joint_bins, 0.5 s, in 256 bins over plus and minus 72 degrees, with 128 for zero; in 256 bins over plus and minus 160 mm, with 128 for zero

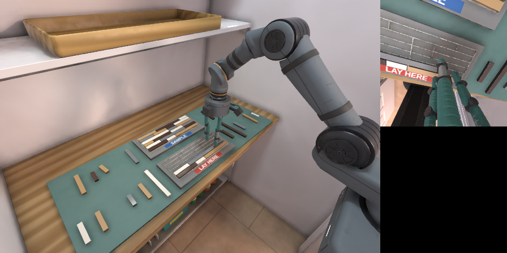R joints 11 -5 45 92 -13 54 -81, 609 -66 67, -5 3 -100, 86 -51 -6, 38. Torso joints 750. Camera 256 472 612, 54 -58 -61, -71 -70 4

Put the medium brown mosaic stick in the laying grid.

131 136 129 126 129 127 153 76 128
